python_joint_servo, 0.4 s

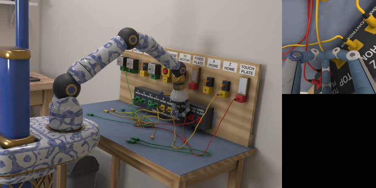R joints 10 47 0 75 4 48 -17, 662 -94 73, 19 2 -98, 98 8 19, 4, tips 0 -13 133, 7 -5 134, -6 -6 134. Torso joints 577. Base. Camera -688 -1253 582, 66 72 -23, 74 -67 7
arm.servo_j([0.176, 0.826, 0.000, 1.302, 0.070, 0.832, -0.301])
arm.gripper.move(0.004)
arm.move_thumb(0.000, -0.013, 0.133)
arm.move_index(0.007, -0.005, 0.134)
arm.move_middle(-0.006, -0.006, 0.134)
torso.move(0.577)
base.move(0.000, 0.000, 0.000)

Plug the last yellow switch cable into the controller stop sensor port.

arm.servo_j([0.175, 0.870, 0.000, 1.224, 0.070, 0.856, -0.300])
arm.gripper.move(0.034)
arm.move_thumb(0.000, 0.013, 0.110)
arm.move_index(-0.027, -0.015, 0.091)
arm.move_middle(0.028, -0.016, 0.092)
